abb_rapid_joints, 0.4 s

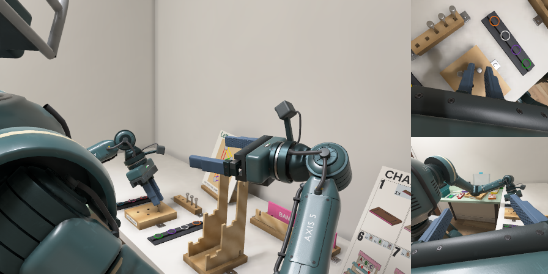R joints 41 30 -14 103 -52 87 -52, 391 -98 340, -32 95 -7, 94 32 9, 110. L joints 21 41 -7 101 -117 88 -32, 495 300 64, 33 -38 -86, -76 -65 0, 20. Torso joints 377. Base. Camera -9 -586 530, 59 77 -25, 80 -60 3
T_ROB_R: MoveAbsJ [41.4,30.3,-14.2,102.7,-51.8,87.5,-52.4], vmax, fine, tool0;
T_ROB_R: g_MoveTo 110.0;
T_ROB_L: MoveAbsJ [20.5,41.3,-7.4,100.6,-117.0,88.0,-32.5], vmax, fine, tool0;
T_ROB_L: g_MoveTo 20.3;
Set_torso [376.8];
Set_base [0.0,0.0,0.0];

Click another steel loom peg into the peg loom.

T_ROB_R: MoveAbsJ [41.4,30.3,-14.2,102.7,-51.8,87.5,-52.3], vmax, fine, tool0;
T_ROB_L: MoveAbsJ [34.4,38.2,-13.0,86.7,-118.3,90.0,-36.6], vmax, fine, tool0;
